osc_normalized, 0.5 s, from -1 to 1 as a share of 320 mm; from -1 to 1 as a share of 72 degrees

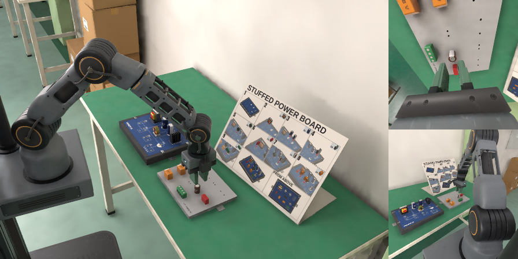R 497 -230 885, 1 1 -100, 99 13 1, 23. Base. Camera 132 -1048 1703, 32 75 -58, 92 -38 1

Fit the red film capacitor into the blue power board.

[0.014, -0.123, -0.071, 0.000, 0.000, 0.000, 0.51, 0.000, 0.000, 0.000]
